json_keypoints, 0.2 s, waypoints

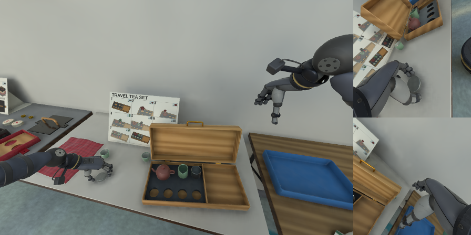R 540 -284 389, 0 0 -100, 100 0 0, 96, tips 15 -12 123, 21 106 124, 4 106 125, -13 107 122, -28 104 102. L 479 399 15, 0 0 -100, -50 86 0, 57, tips 15 -11 124, 24 -82 125, 6 -83 125, -10 -41 66, -22 -39 60. Base. Camera 138 5 638, 81 4 -59, 5 -100 0
{"right": {"points": [540.5, -283.6, 509.0, 482.5, -283.7, 389.0, 598.5, -283.6, 388.9], "thumb": [14.9, -12.0, 123.1], "index": [21.1, 105.6, 124.2], "middle": [3.9, 106.3, 125.3], "ring": [-12.6, 106.7, 121.6], "little": [-28.2, 104.3, 102.2]}, "left": {"points": [479.4, 399.2, 135.0, 460.1, 432.3, 14.9, 498.7, 365.9, 15.0], "thumb": [15.0, -10.8, 124.2], "index": [23.9, -82.5, 125.3], "middle": [6.4, -82.6, 125.0], "ring": [-9.9, -40.8, 65.6], "little": [-21.6, -39.4, 59.6]}, "base": [0.0, 0.0, 0.000]}

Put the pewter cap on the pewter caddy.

{"right": {"points": [541.4, -283.3, 509.0, 483.3, -283.3, 389.0, 599.3, -283.3, 389.0]}, "left": {"points": [479.4, 399.2, 135.0, 462.6, 428.1, 14.9, 496.2, 370.1, 15.0], "thumb": [15.0, -16.8, 124.2], "index": [23.9, -77.5, 125.3], "middle": [6.4, -77.6, 125.0], "little": [-21.3, -38.8, 58.9]}}
